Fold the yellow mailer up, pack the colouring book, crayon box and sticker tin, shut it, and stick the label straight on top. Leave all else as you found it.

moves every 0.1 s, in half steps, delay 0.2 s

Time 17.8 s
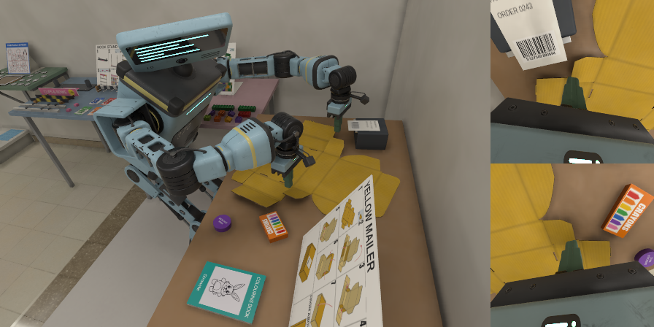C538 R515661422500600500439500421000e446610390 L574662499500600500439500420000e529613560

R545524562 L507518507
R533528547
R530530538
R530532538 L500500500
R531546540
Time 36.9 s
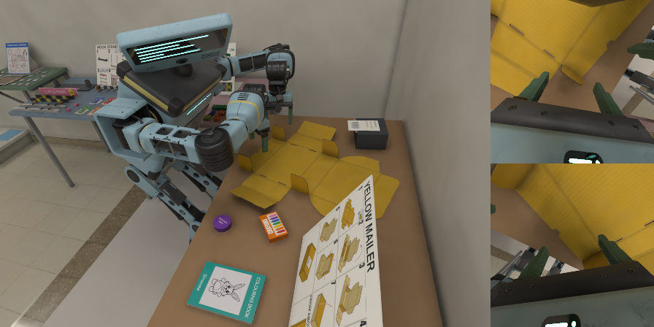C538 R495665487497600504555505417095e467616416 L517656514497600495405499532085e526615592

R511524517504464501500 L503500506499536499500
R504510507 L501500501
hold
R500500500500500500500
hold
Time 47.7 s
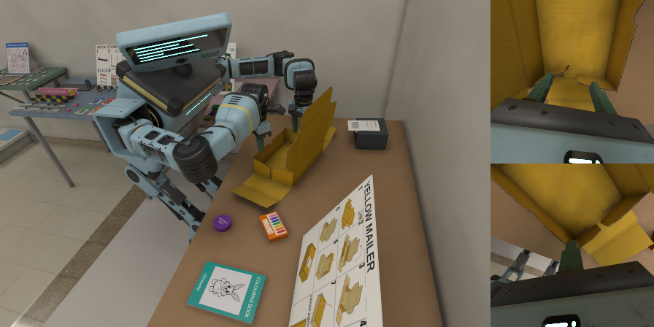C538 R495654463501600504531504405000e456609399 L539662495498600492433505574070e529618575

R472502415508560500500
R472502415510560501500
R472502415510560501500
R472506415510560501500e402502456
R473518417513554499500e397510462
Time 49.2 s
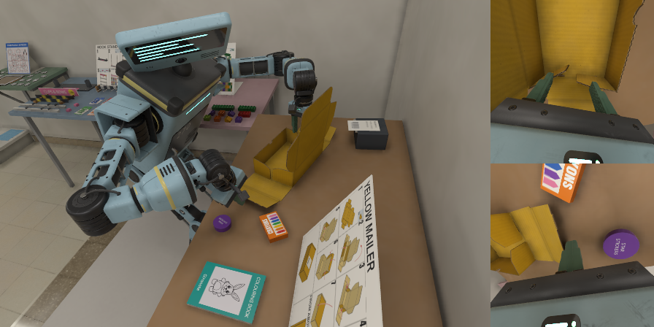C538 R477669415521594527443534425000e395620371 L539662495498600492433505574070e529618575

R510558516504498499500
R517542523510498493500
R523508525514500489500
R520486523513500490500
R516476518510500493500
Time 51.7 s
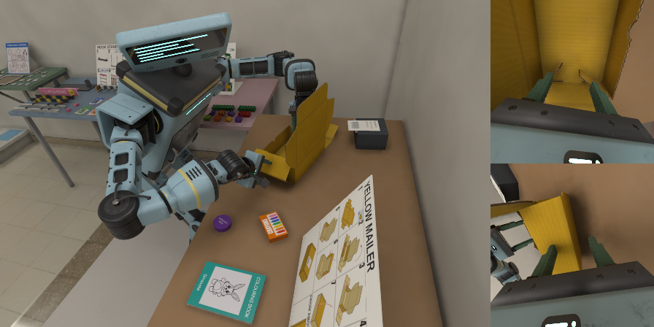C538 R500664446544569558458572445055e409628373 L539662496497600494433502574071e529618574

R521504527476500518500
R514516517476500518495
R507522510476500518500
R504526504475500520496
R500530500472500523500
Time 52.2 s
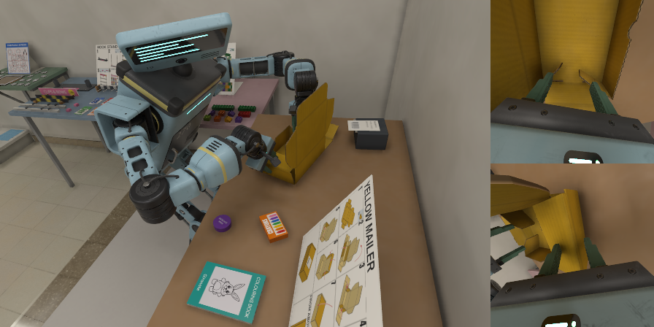C538 R505664453532585542449553432044e429622379 L539662496497600494433502574071e529618574

R499542496467500524497
R500554494463500520500
R503568492458502511496e552486538
R506578489455504509500
R507506499501500501500 L508504497500500500500
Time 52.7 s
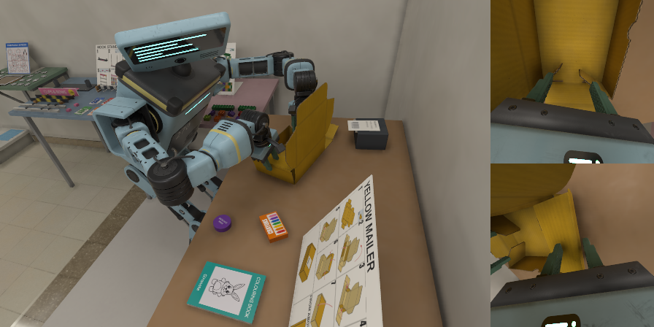C538 R505663453522595520444529422036e441615386 L539662496497600494433503574070e529618574

hold
R507508496
hold
hold
hold
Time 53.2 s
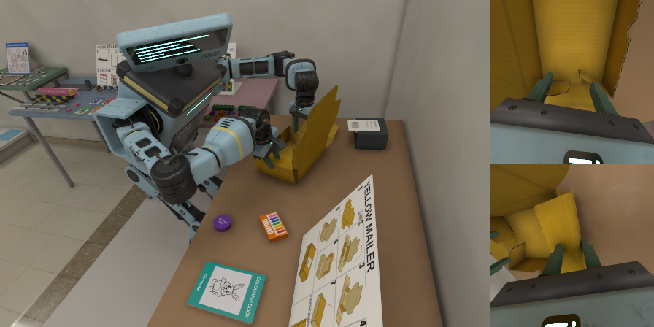C538 R507662453523595518444529422036e443613387 L539662496497600494433502574070e529618574

hold
R496512499497500503465 L500506500500498500500
L497504497499490501500
L496502493500480503500
R496512496497498503500 L494500492500474503500
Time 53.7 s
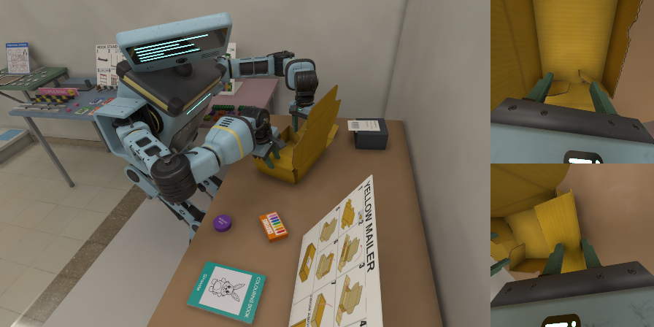C538 R507662454524595518444529423028e443613387 L539662496497600494430502572070e529618574

L493500487500476503500
L489508483499486501500
L486520480
L490540484500498500500
L496560490
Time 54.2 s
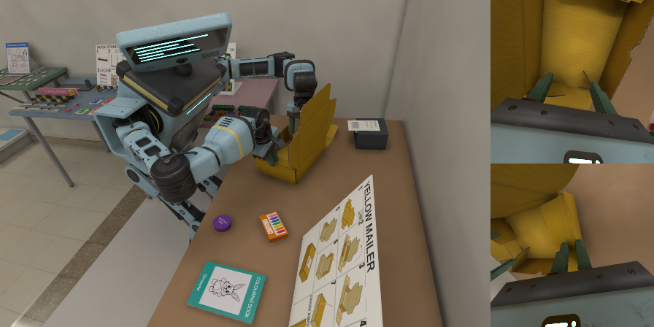C538 R507662453523595518443529423016e443613387 L537662493496600494420500560070e529618572

L500574497
L501584501e497532508
L503556500
L501534499
L501528499
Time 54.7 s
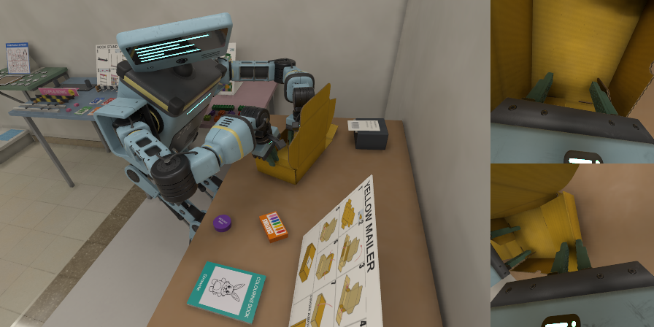C538 R507662453523596518443528423015e443613387 L536677492495600494420499560070e528625571

R497514497500498503533 L501526499
R497516494511496500500 L500528500
R497516492523496497531
R501514496527498493500
R507512504524498490500
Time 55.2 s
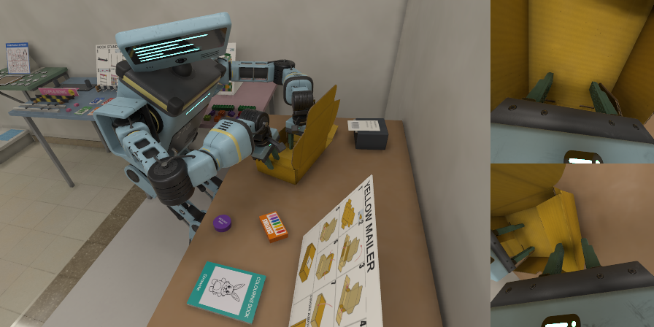C538 R506663453524594524445534424041e441615386 L536679491496600494420500560070e528626571

R513512510517500491500
R514510514510500496500
R514512511504500499500
R511514508499500501493
R507520504490500507500e524490516
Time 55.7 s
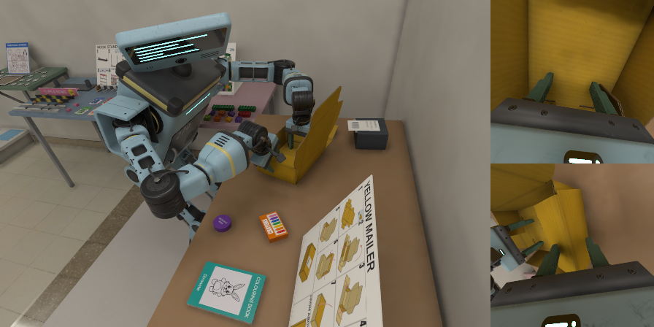C538 R508664455530587540448550431051e435622382 L536679491496600494420500560070e528626571

R504524501482500513500
R503528497484500513500
hold
hold
hold
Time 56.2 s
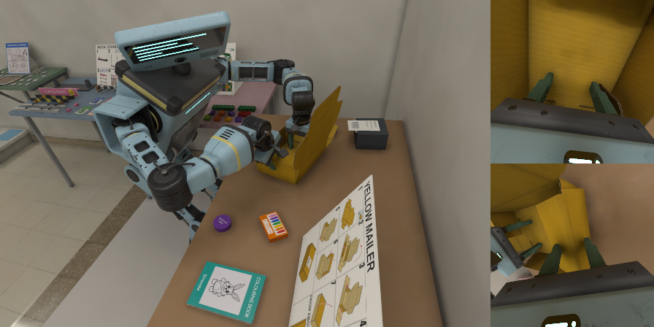C538 R509664457527590535447544427044e440619385 L536679491496600494420500560070e528626570

hold
L501508499499500501496
L503488500
L504454504
R500528497 L508422508500498500504
L513412513
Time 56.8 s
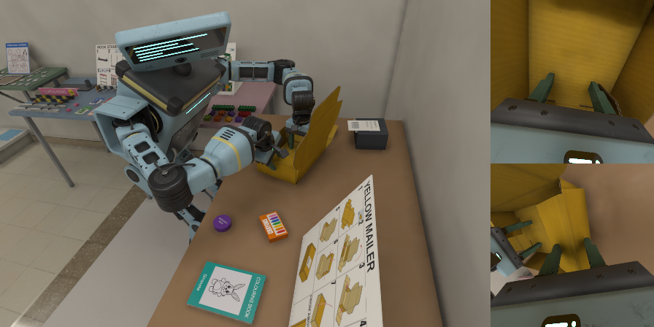C538 R509664457526590535447544427044e440620385 L536678492496600494420500560066e528626571

R500528497494502506500 L517420517500500500515
L524444527
L528472534499500501506e499480533
L530494535
L524506530
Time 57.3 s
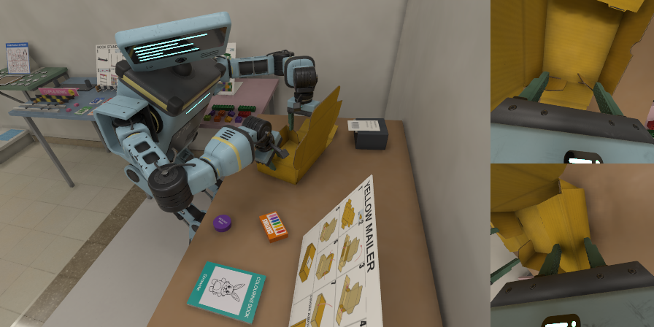C538 R509665457526590535447544428044e440620385 L540657497496600494419501559090e529616576

L516508516
hold
hold
hold
hold
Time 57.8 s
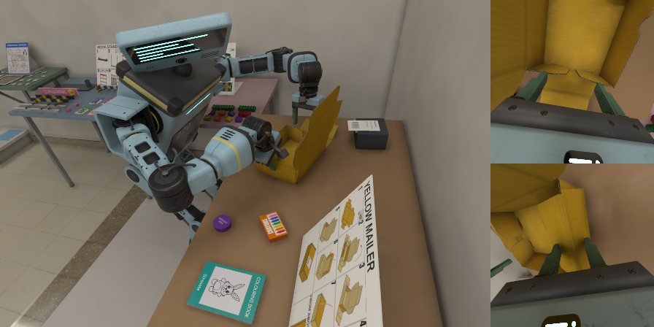C538 R509665457526590535447544428044e440620385 L544657502496600493419501559090e528616579

hold
L504504499
hold
hold
hold
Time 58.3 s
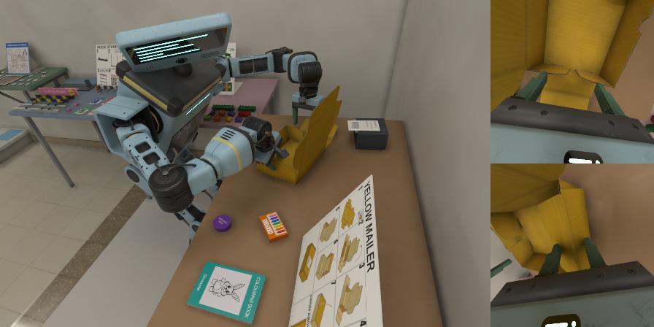C538 R509665457526590535447544428044e440620385 L544657502496600493419501559090e528616579

L503510500503500500500
R500522497496500504503 L503518500
R501518496501500501500 L503522500
R500510494507500496500 L501520501501500501493
R499502493508500494500 L500514500
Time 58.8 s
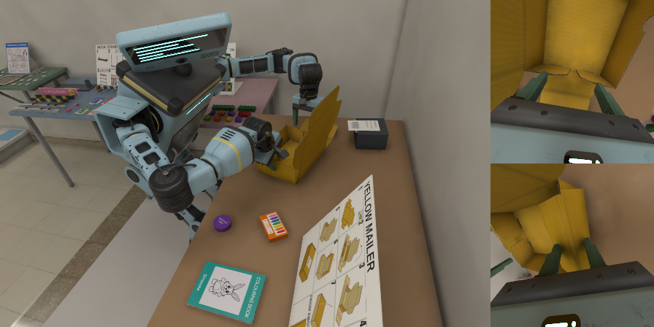C538 R509665457526590535447543427048e440620385 L544659502496600495419500559090e528617579

R500496494508500494500 L500514500500500500489
R501496499504500496500 L501518499
L500518500501500501494
L499520499
L497520497
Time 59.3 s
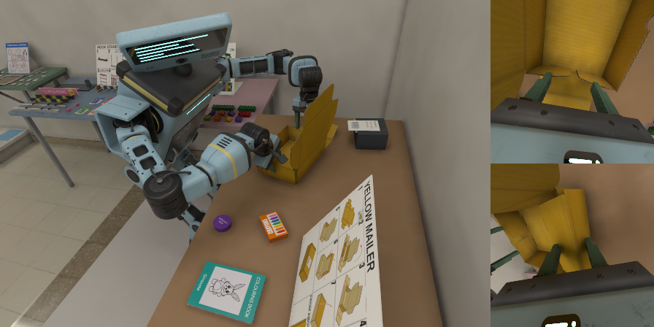C538 R509665456530586541449551431048e436623383 L544662502496600494419500559069e528618579

L497522497
L497524497
hold
hold
hold
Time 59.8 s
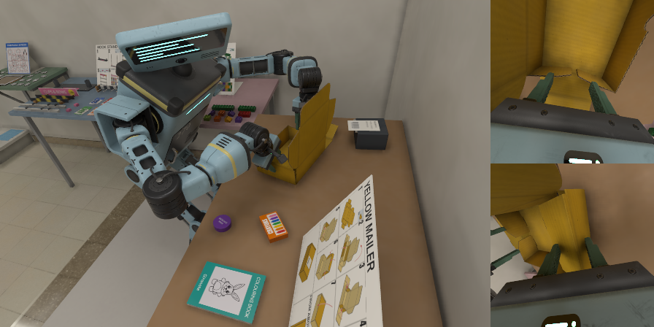C538 R509665456530586541449551431048e436623383 L544662501497600494419501559068e528618579

hold
hold
R503504500
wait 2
R506500503503500500500
R508500506501500501494
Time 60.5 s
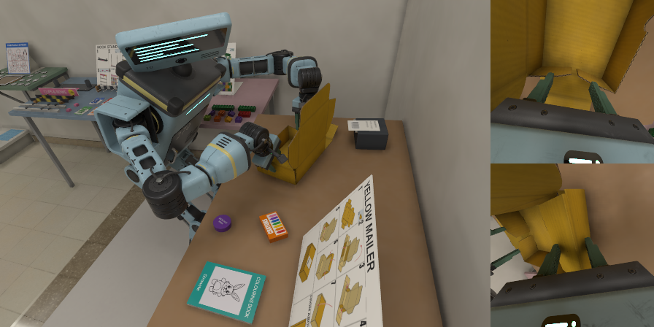C538 R509665456530586541449551431048e436623383 L544662501497600494419501559068e528618579

R507504504492500506500
R504512501482500513493
R503514500479500516490e537476523
R503516500483500514500e534476523
R504512501490500507509e520488514
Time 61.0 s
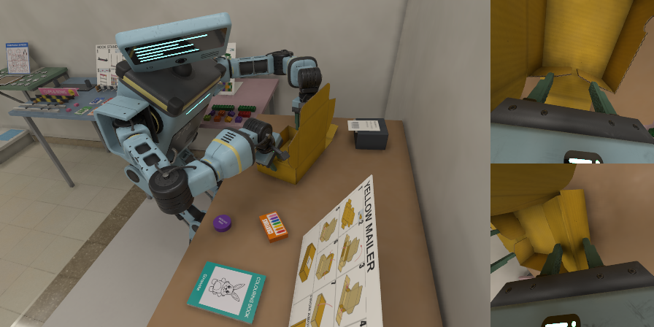C538 R509666456525591534446542427034e440621385 L544662501496600494419501559068e528618579

Re506504506
R503508500499500501500
hold
hold
hold
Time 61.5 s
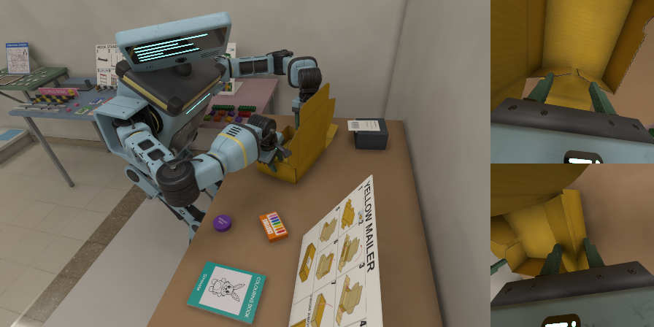C538 R510668457520594528444534424042e444619388 L543662501496600494419501559068e528618579

R501508501496500504497
R501514501489500506495
R504522501479500504500
R506526497467500501500
R508526494463502500500
R510522493463504497497
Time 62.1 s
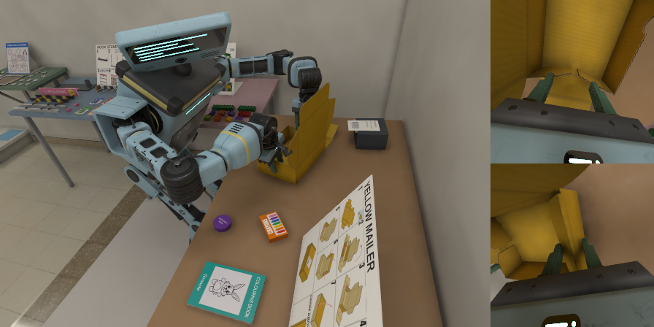C538 R510670457518596520443526422037e447617391 L543662501496600494419501559068e528618579

R508516492465504493500e534474537
R508510489465504487491
R507508484469504480490
R508506486477502475490
R507504484484500479500
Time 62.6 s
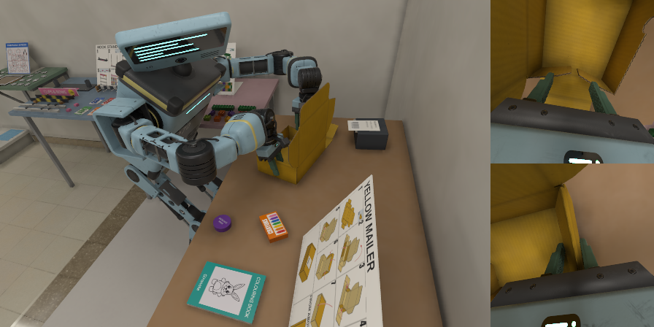C538 R511674455525595483441501419026e457611401 L544662501496600494419501559068e528618579

R507502487490500484490
R504500487494500492491
R504498493497502497493
R503498494497502500494
R504498496500502500495
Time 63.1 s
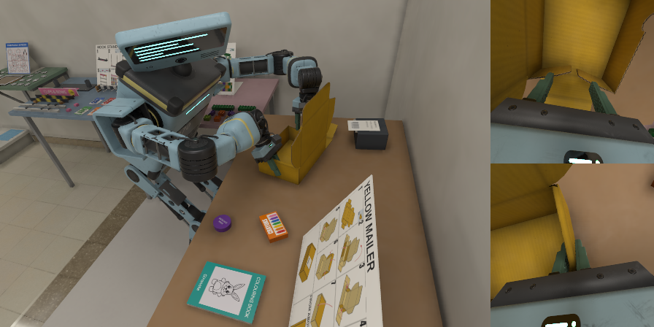C538 R512674453538589474442501419013e457610400 L544662501496600494419501559069e528618579

R504498496500502500495
L499522501
hold
hold
hold
